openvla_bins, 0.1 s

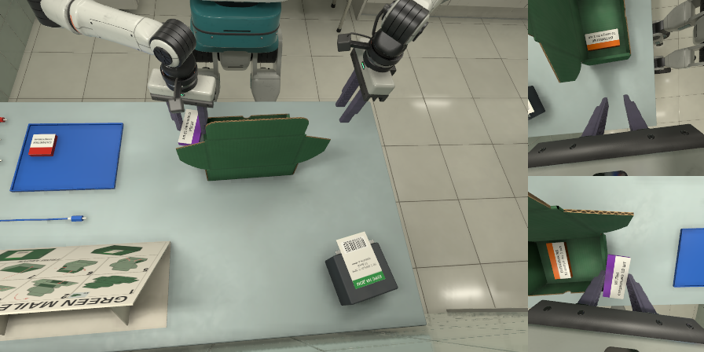R -180 -125 768, -9 41 91, -99 -13 -4, 49. L 199 -163 765, -18 41 89, -11 -91 40, 36. Base. Camera 781, 9 -41 -91

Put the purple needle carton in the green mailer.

142 131 128 128 123 117 94 128 128 128 128 128 128 72 128 128 128
